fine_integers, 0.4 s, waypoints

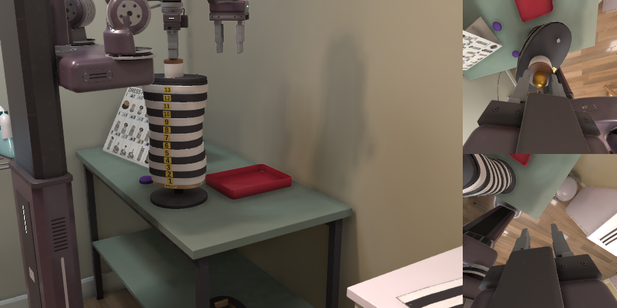R 300 -290 1226, 1 0 -100, 61 -79 0, 45. L 283 -17 1192, -1 1 -100, -53 -85 0, 40. Base. Camera -551 -1479 1366, 56 78 -28, 81 -59 -1
29977,-29047,122638,29686,10183,73,4488,28284,-1736,119174,-30150,8628,140,4008,0,0,0

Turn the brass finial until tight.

29979,-29041,122635,29681,10181,83,4488,28289,-1688,119174,-30851,-5310,52,4007,-7,-1,-1
